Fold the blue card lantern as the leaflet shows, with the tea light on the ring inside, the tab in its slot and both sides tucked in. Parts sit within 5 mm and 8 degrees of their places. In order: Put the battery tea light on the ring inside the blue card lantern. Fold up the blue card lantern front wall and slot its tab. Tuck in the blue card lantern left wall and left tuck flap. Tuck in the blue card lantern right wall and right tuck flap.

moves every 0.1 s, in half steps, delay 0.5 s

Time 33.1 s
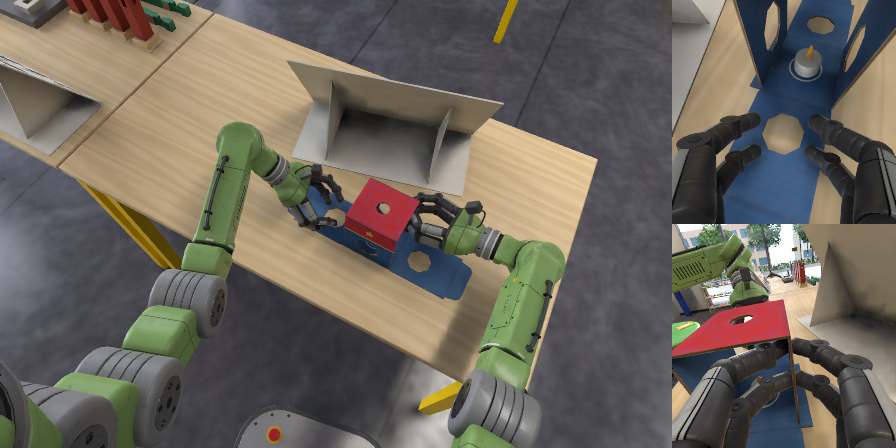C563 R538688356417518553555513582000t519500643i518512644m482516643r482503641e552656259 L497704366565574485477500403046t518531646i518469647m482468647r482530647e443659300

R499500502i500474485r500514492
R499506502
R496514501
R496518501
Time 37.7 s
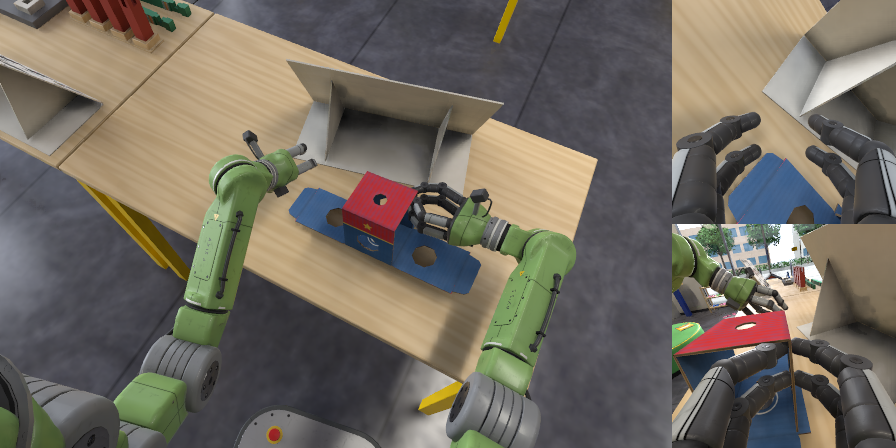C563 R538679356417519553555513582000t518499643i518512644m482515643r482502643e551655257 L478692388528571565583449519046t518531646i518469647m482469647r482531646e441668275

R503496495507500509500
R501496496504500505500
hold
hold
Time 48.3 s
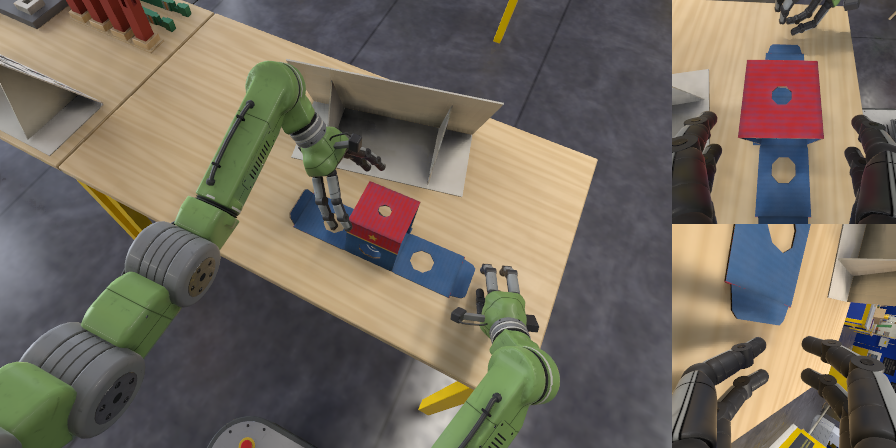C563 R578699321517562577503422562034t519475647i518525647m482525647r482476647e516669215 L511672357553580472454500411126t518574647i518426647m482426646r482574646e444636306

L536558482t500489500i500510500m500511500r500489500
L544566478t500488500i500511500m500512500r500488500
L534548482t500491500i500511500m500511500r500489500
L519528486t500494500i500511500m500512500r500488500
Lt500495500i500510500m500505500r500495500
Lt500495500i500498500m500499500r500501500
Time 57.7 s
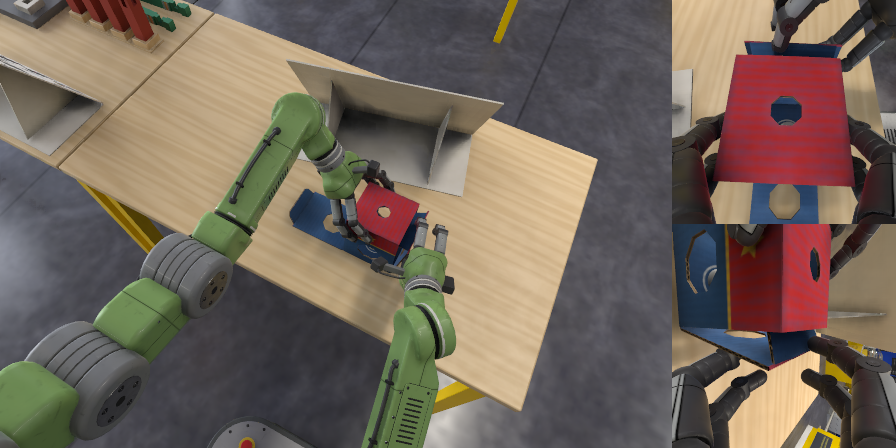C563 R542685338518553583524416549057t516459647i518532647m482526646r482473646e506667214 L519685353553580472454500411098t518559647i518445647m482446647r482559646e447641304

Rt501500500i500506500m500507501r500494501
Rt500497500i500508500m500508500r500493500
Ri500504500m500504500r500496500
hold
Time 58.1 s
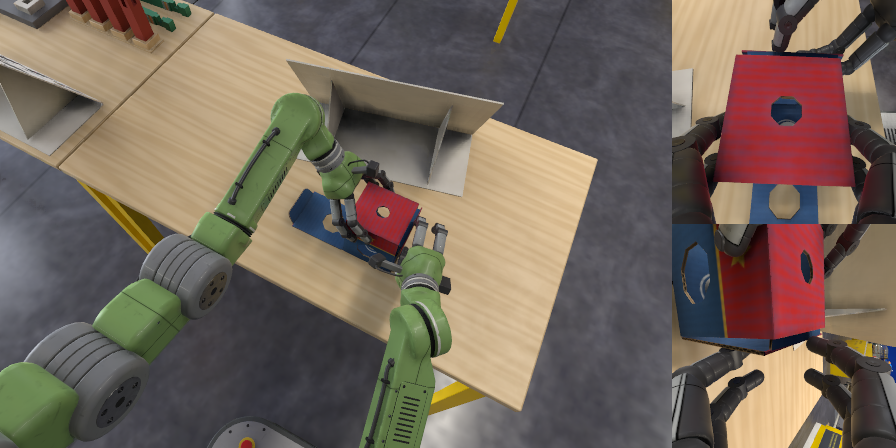C563 R541684338519553583529417547051t517463647i518530646m482529646r482471646e506667214 L519685353554580472454500411098t518559647i518445647m482446647r482559646e447641304

R492500500
R478500504501502502500
R473500507
R477498508
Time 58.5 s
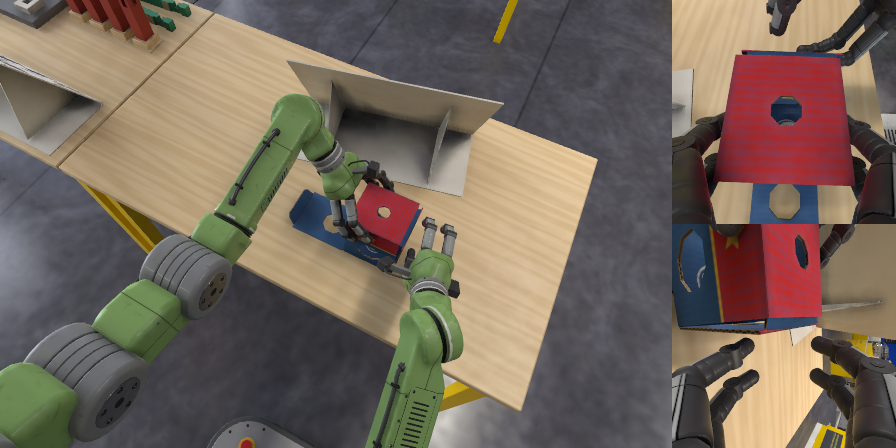C563 R545684336518553583530417547056t518464646i518535646m482536647r482465647e507667214 L519685353554580472454500411098t518559647i518445647m482446647r482559646e447641304

R483498507
hold
R501500498t502499501
R520500488
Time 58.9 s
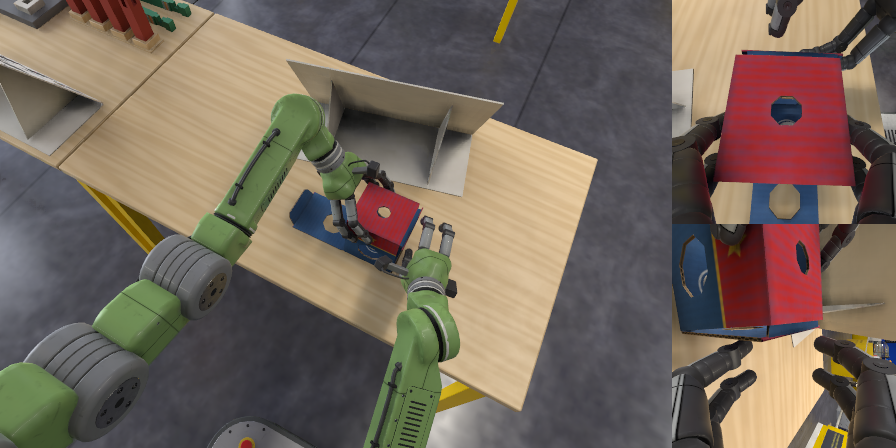C563 R543684337518553583531417546059t518462646i518537646m482538646r482462646e506667214 L519685353554580472454500411098t518559647i518445647m482446647r482559646e447642304

R527500484
R520498488t501499500
hold
R501500498
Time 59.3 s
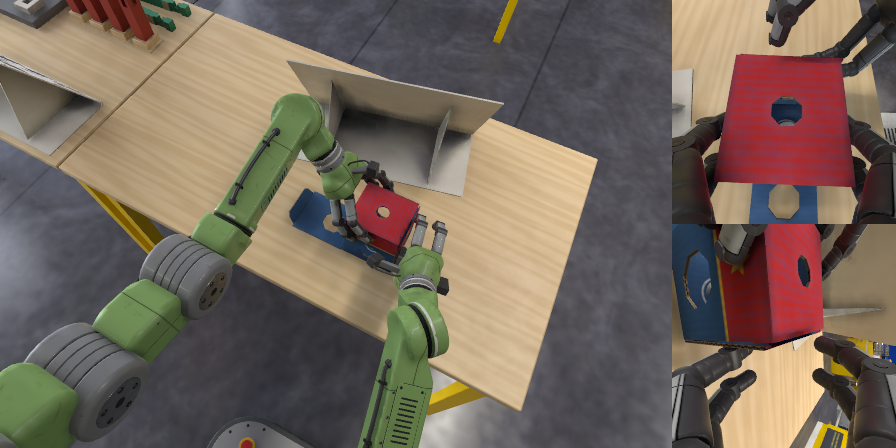C563 R540684338519553582531417547059t517463646i518537646m482538646r482462646e506667214 L519685353554580472454500411098t518559647i518445647m482446647r482559646e447641304

hold
R502496499497500505500t499495499i500506500m500506500r500494500 Lt500495501i500510501m500510501r500486502
R504486499493498512500t499489499i500512500m500512500r500488500 L501500498t500499500i500500501m500500501r500500501
R506480500488496518500t500485500i500516500m500516500r500484500 Lt500501500i500499500m500499500r500501500
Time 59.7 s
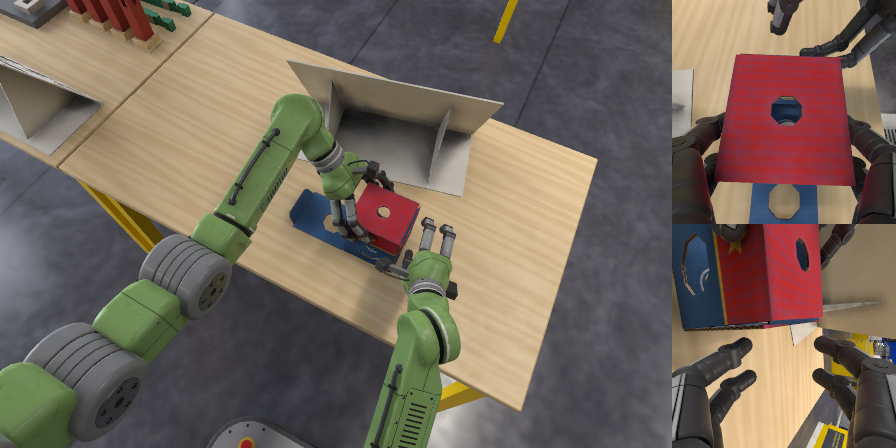C563 R544684336518553583531417546060t519462647i518537646m482538646r482462646e506667213 L519685353554580472454500411098t518559647i518445647m482446647r482559646e447641304

R506478500487494520500t500484500i500518500m500518500r500483500 Lt500502500i500499500m500499500r500501500
R506478498487492522500t500485500i500518500m500518500r500482500 Lt500502500i500499500m500499500r500502500
R505476496489494520500t500485501i500518500m500518500r500482500 Lt500502500i500498500m500498500r500502500
R506478498489494520500t500489501i500513500m500513500r500487500 L497496497t500507500i500491500m500490500r500507500
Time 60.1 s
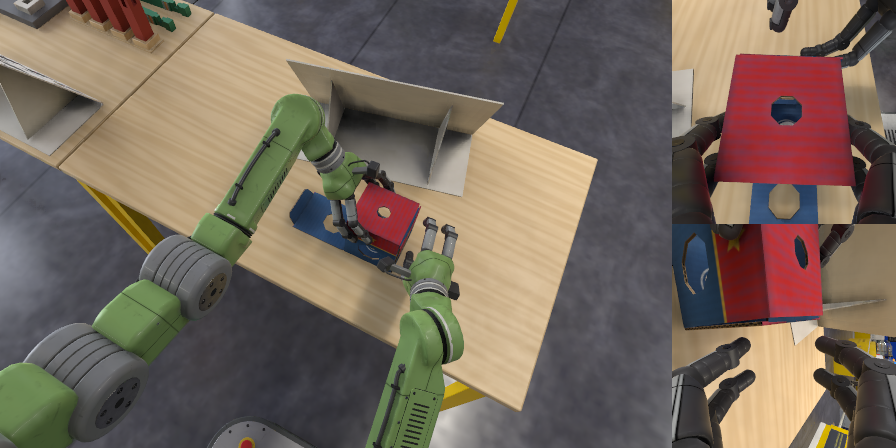C563 R544683336517554582533418547066t519458646i518540646m482541646r482459646e507667213 L519685353554580473454500411099t518560647i518445647m482445647r482559646e447642303

R506478498487494520500 Li500489500m500488500r500507500
R506478498486494523500t500495499i500502500r500498500
R506478498487494522500t500497499 Li500496499
R506480500487494520500
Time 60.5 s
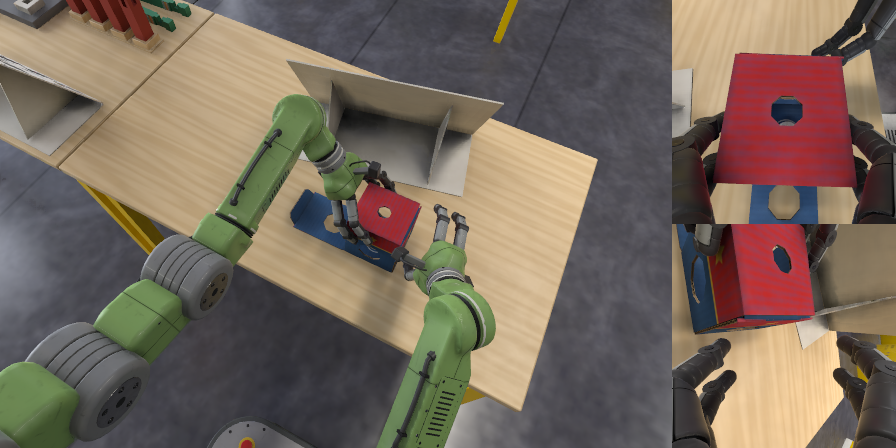C563 R545680336505563578542428555109t518438647i518563647m482563647r482437647e510663219 L519685353554580472454500411104t518562647i518443647m482443647r482562646e447642303

R506478500487494520500
R504478499487494520500 L485476506
R504480499487494520500 L459440518
R497486503486492518500 L437426528510496497500t500500499
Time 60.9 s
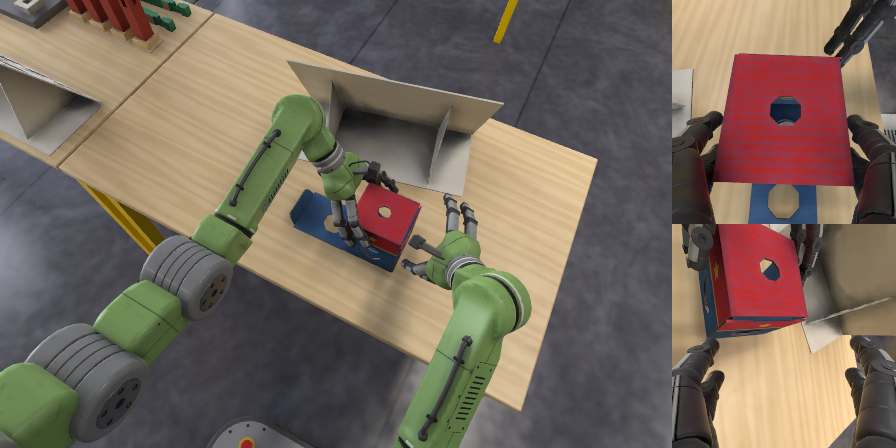C563 R546676336492569572550440563126t518427647i518573647m482573647r482427647e515658225 L519685353554580473455500411122t518569647i518432647m482431647r482569646e447642303

R488494510484490517500 L428446526525490493500
R480500512481490516500 L425476523539484489500
R478500512481490514500 L425496521550480486500
R480502512480490512500 L421512522556480486500
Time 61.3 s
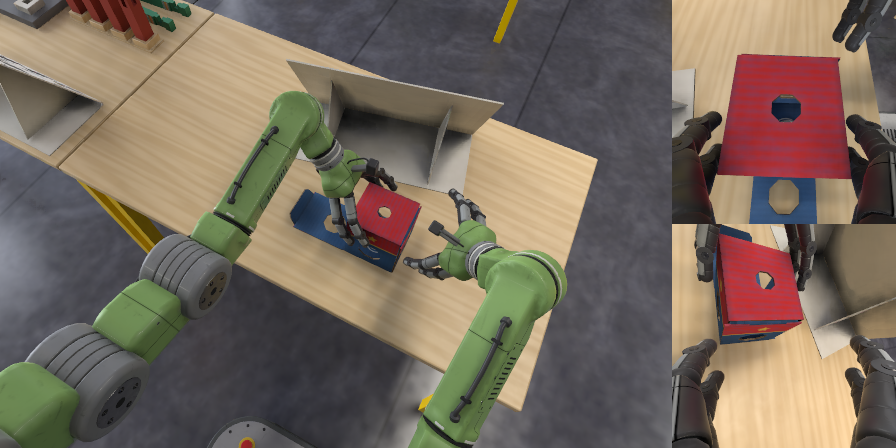C563 R547672336479573565555454570126t518427646i518573647m482573647r482427647e521651232 L518682354554580473455500411122t518569647i518431646m482431647r482569646e447641303

R481502514481492514500 L416524525557480490500
R481502514481492514500 L409536531557480495500
R481502514483492513500 L402548537557480497500
R481502514483490513500 L397558539558480499500
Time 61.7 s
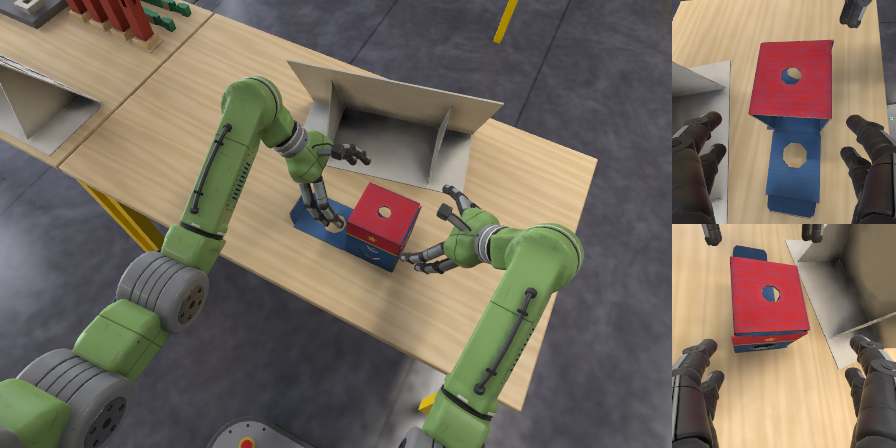C563 R545671338466577554555470578126t518427646i518573647m482573647r482427647e526644239 L503673361560580494463521409122t518569646i518431646m482431647r482569646e438646299

R481502514483490513500 L397558541556480499500
R486500510486492510500 L417546531544484500500
L454524515525492499500
R499498498498500501500
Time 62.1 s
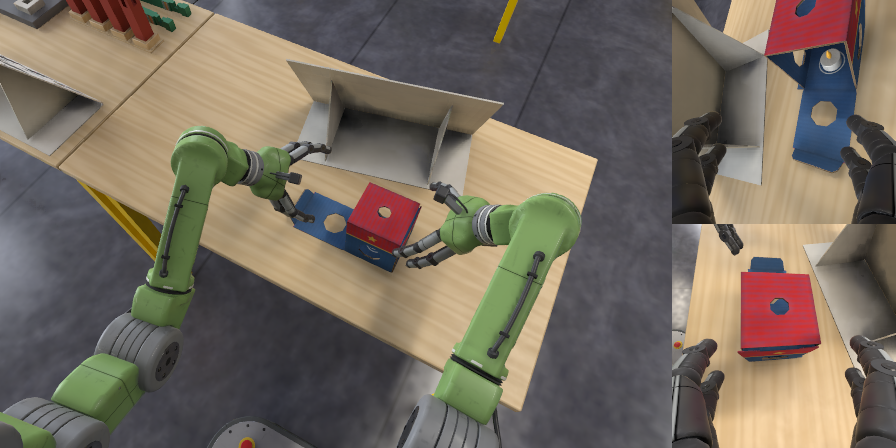C563 R540672340455580540551486585126t518427646i518573647m482573647r482427647e530636248 L486678368563570533477557421122t518569646i518431646m482431647r482569646e426663282

hold
hold
hold
hold
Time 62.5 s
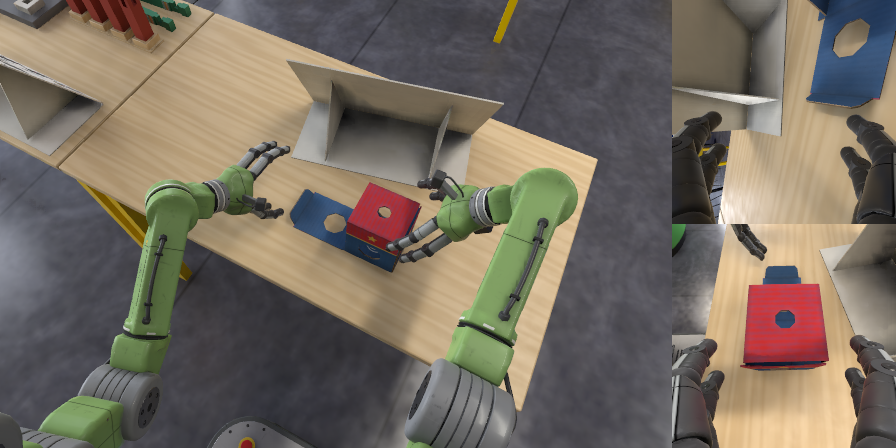C563 R537672343446579528547500589126t518427646i518573647m482573647r482427647e533628257 L468688376558554561486580442122t518569646i518431646m482431647r482569646e418674266

L502500499
hold
hold
hold
R477530508t500506500i500495500m500495500r500505500 L499502498t500494500i500506500m500505500r500494500
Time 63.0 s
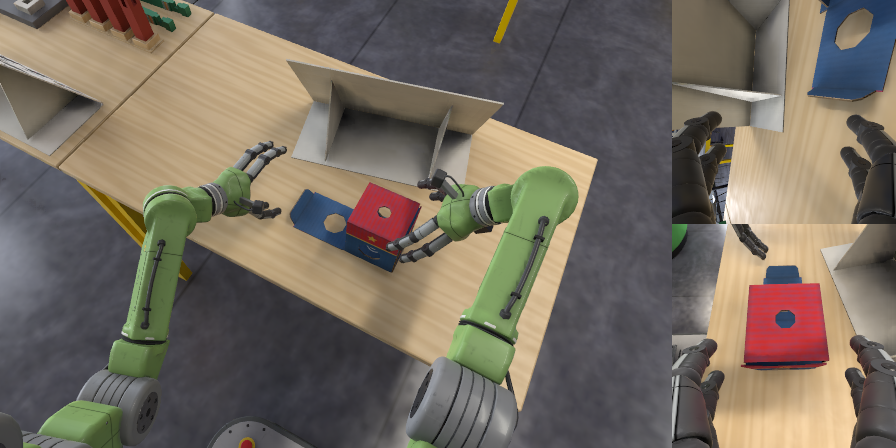C563 R537672343447580528547500588126t518427646i518573647m482573647r482427647e533627257 L467688376558553562486581444122t518569646i518431646m482431647r482569646e417675264

R456558521500502500500t500512500i500489500m500489500r500511500 L499504498499498498500t500488500i500512500m500511500r500488500
R452568522t500512500i500489500m500489500r500511500 L500506500498498499500t500489500i500512500m500511500r500488500
R463550516t500509500i500490500m500490500r500511500 L502506499t500492500i500512500m500511499r500488500
R479530508t500506500i500490500m500490500r500511500 L501504498t500495500i500512500m500511499r500488500
Rt500504500i500490500m500490500r500509500 L501504496499498498500t500496500i500512500m500512500r500488500
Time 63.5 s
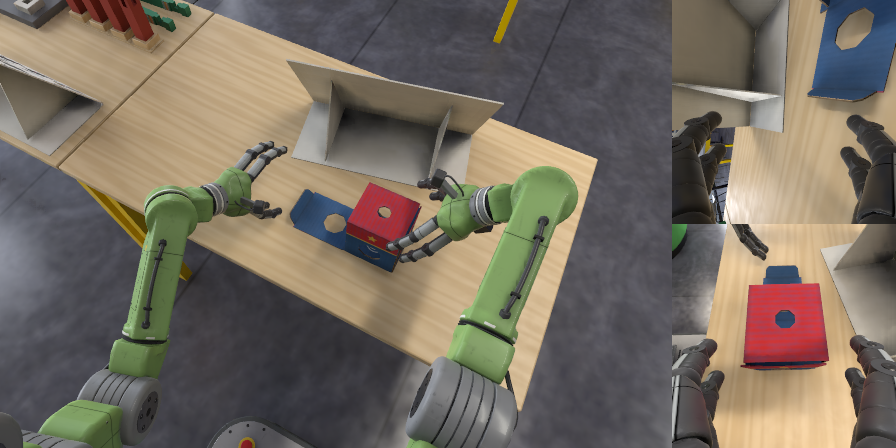C563 R537672343447580528547500588126t518427646i518573647m482573647r482427647e533627257 L468688376558553562486581443122t518569646i518431646m482431647r482569646e417675264

Rt500500501i500500499m500501500r500501500 L501504498t500495500i500512500m500513500r500488500
R499500496i500493501m500493501r500509501 L501506498498498499500t500493500i500505500m500511500r500495500
Rt500506502i500483502m500483502r500518502 L500506500t500491500i500505500m500505500r500495500
Rt500511502i500476502m500476501r500524501 L500506500499500498500t500491500i500504500m500504500r500496500
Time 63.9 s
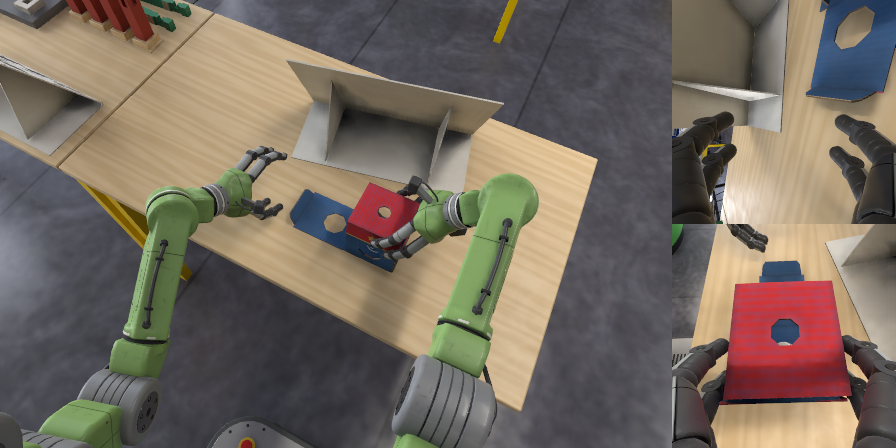C563 R529684347447580528547500588104t518440647i518560647m482560647r482440647e529633259 L468690377558553562487581442096t518556646i518444646m482443647r482556647e417675264

Ri500478501m500478501 L499504498499500498500t500501500i500501500m500501500r500499500
Rt500510501 L501504496499498498500t500498500i500509499m500509499r500491499
L501504498499498498500t500497500i500502500m500501500r500498500
R499498496 L501506498498498499500t500495500
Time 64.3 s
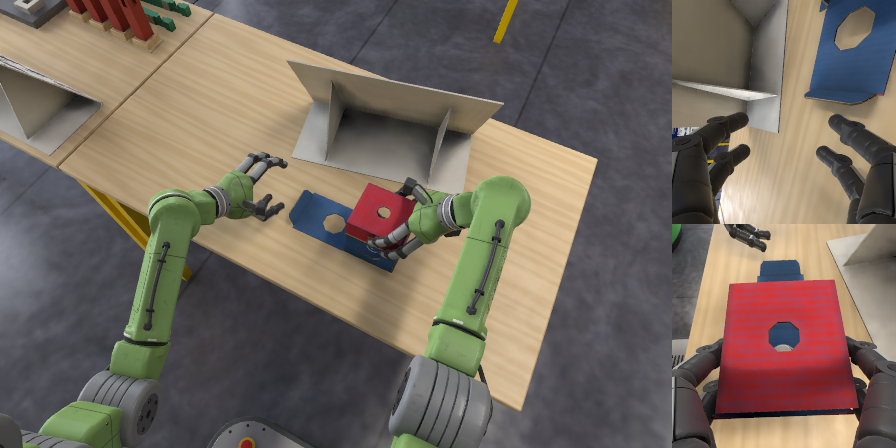C563 R528685347447580529548500588101t518441647i518558646m482558647r482442646e529633259 L468691376558553562489580442076t518550646i518458646m482458646r482542647e417675263

R499488498 L500504500t500498500i500500501m500499500r500500501
R499474498 L499504498499500498500t500497500i500498500m500499500r500501500
R499458498e501486502 L499504498499500498500i500499500r500501500
R499454496e501486504 L499506498498498499500
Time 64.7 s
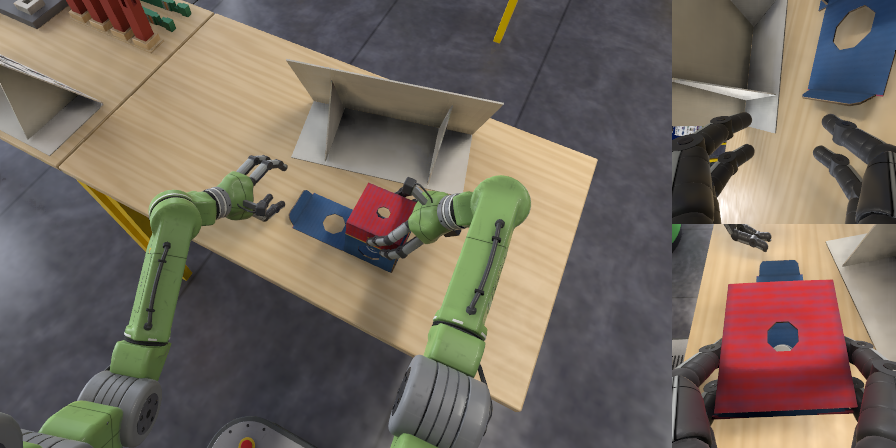C563 R528685348447580529548500588098t518442648i518556647m482556647r482443647e529633259 L468692376558553562490580441067t518545646i518462646m482463646r482538646e417675263

R499458498 L501506498e501504502
R499468498 L501506498499498498500e500506500
R499482498 Le500504500
hold
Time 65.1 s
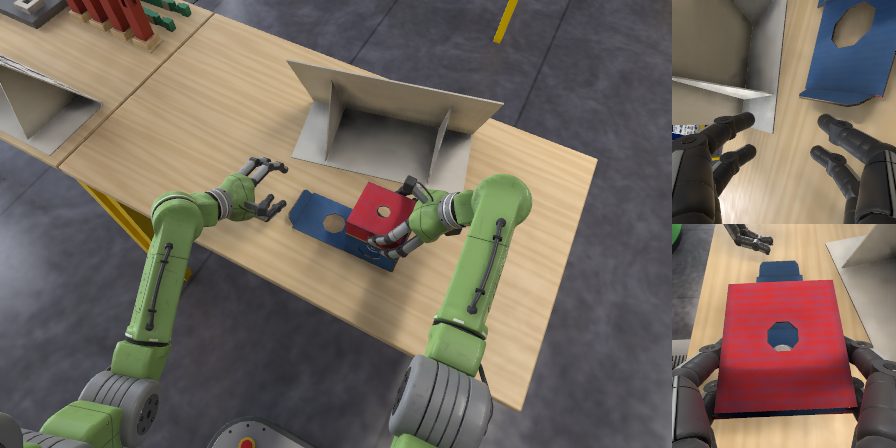C563 R528683348447580529548500588098t518442648i518556647m482556647r482443647e529633259 L468694377558553562491580440061t518540646i518463647m482463646r482537647e417676263

hold
hold
L517502479501498502500
L534506464
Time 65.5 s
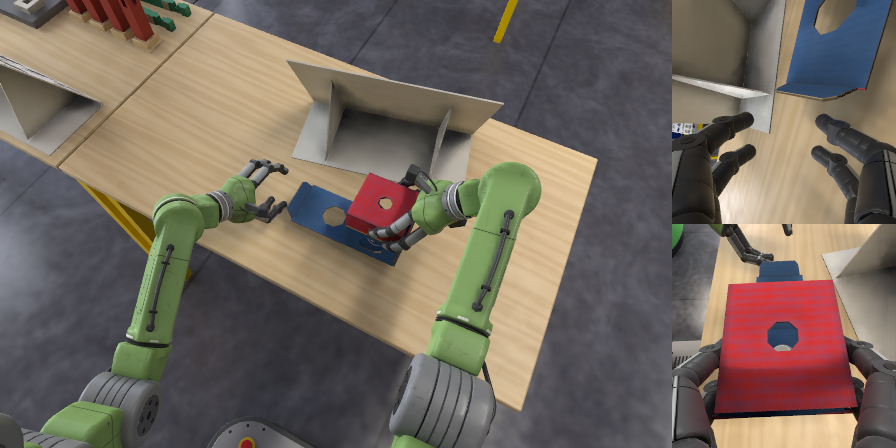C563 R528675347447580529548500588098t518442648i518556647m482556647r482443647e529630259 L468695376558553562493579439060t518538646i518462647m482463646r482538647e417676263

L544506463502498501500
L544502471
R499508498 L530492481
R498522499 L514484492
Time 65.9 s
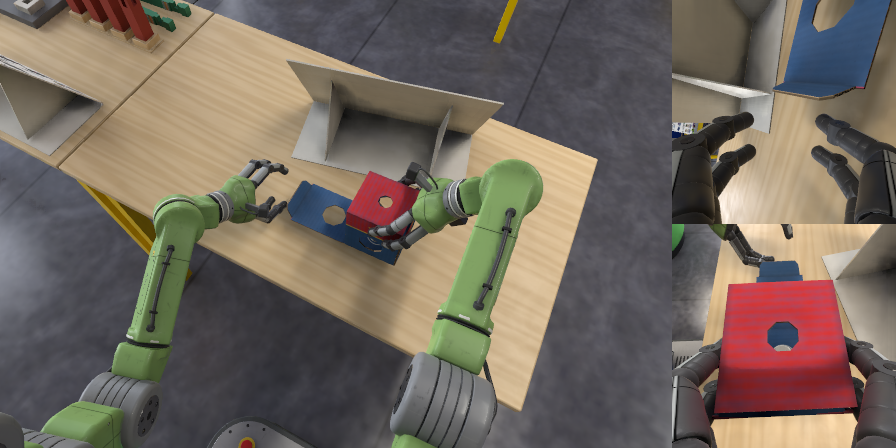C563 R528675347447580529548500588098t518442648i518556647m482556647r482443647e529630259 L469695376558553562493579439060t518538646i518462647m482463646r482538647e417676263

R496532499 L509476495
R499538496 L509470495
R499534498 L516464489
R499530496 L525464485
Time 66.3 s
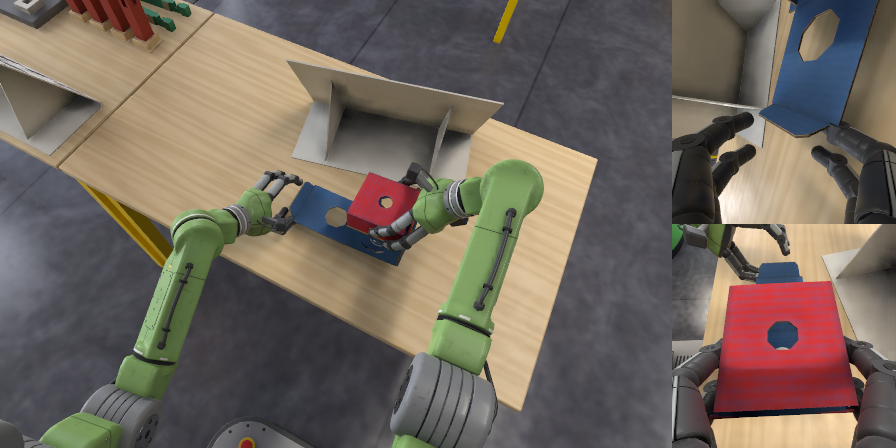C563 R529675347447580529547500588098t518442648i518556647m482556647r482443647e529630259 L477697370556553563493579440060t518538646i518462647m482463646r482538647e418677258

R499520498 L536466482
R499514498 L540470479
R499506498 L540482479503502503500
L538492479507506509500
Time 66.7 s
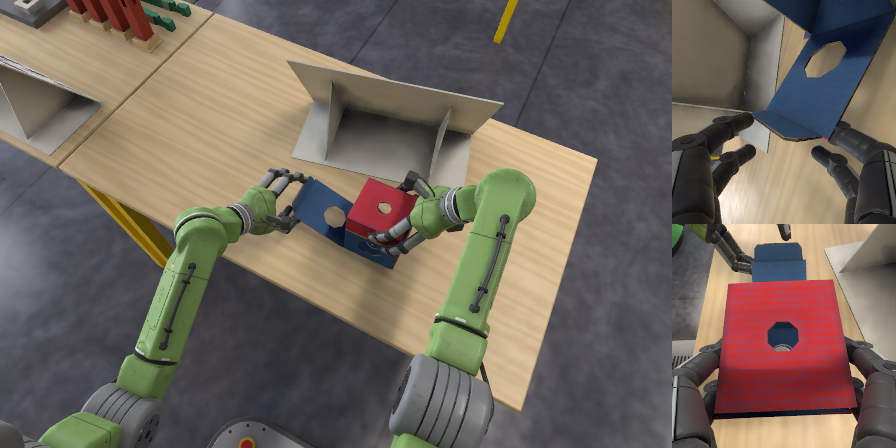C563 R528682347447579529548500588098t518442648i518556647m482556647r482443647e529632259 L479692369556553563493579440060t518538646i518462647m482463646r482538647e418677258

L536496482516516519500
L537494484524524527500
L533500485522522525500
L529508484516516519500
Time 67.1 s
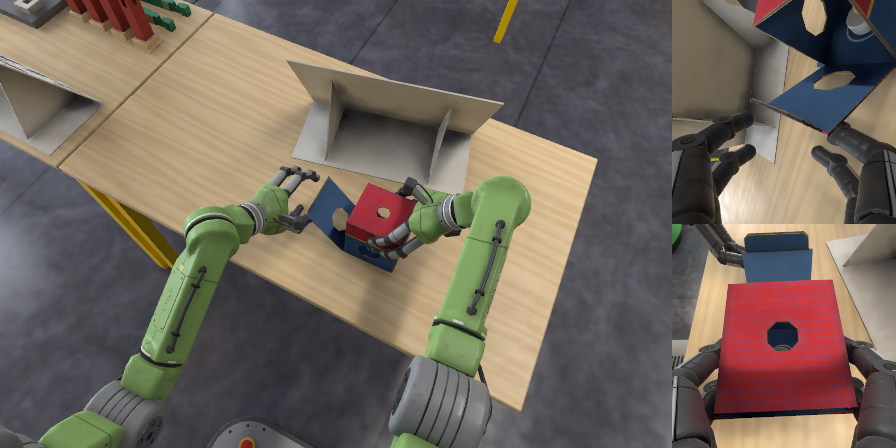C563 R528685348446579529548500588098t518442648i518556647m482556647r482443647e529634259 L487685365556553564493580440060t518538646i518462647m482463646r482538647e420676258

L525510485509510510500
L522510488506506507500
L520506488504504505500i500503500
L518502489503502503500
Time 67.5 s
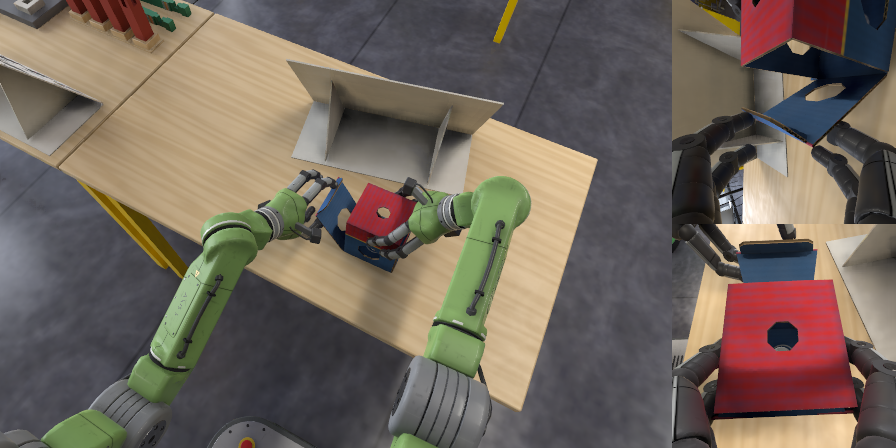C563 R528685348447579529547500588098t518442648i518556647m482556647r482443647e529634259 L494685362556553564475584452060t518538646i518462647m482463646r482538647e421675258

L514500490i500504500
L510498493498498499500i500505500
L507492496494496493500
L505484496491492490500i500506499
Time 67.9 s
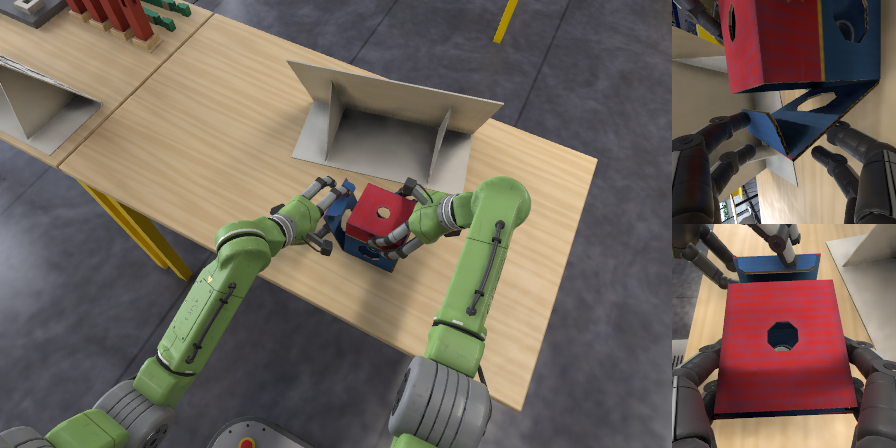C563 R528685348447579529548500588098t518442648i518556647m482556647r482443647e529634259 L499686359556553563466585460063t518538646i518459647m482463646r482538647e422676258

L505484496487488485500t501500500i500506499
Ri500480500r500524501 L507486494485486483500i500506499
L507494494488490487500t501498500i500500501
L505496496493494491500i500497501
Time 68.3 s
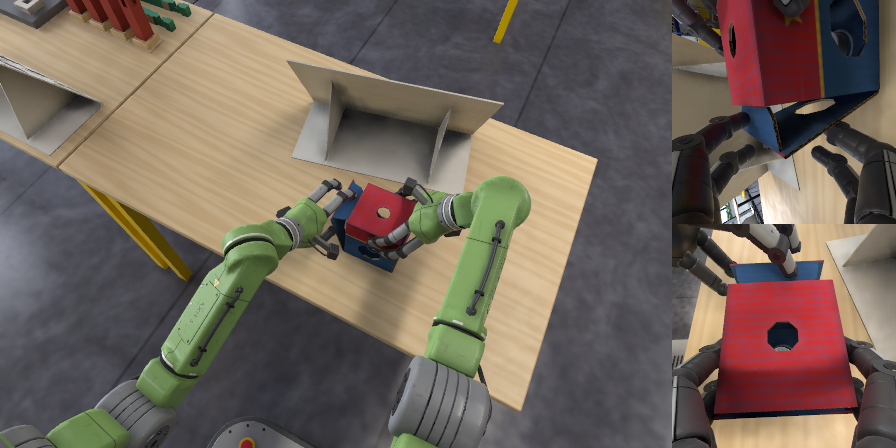C563 R528685348447579529547500588098t518442648i518556647m482556647r482443647e529634259 L502686358556553564465585460063t518538646i518459647m482463646r482538647e423676258

L509498495
L512498492t500498500
hold
Rr500525501 L505498496t501498500
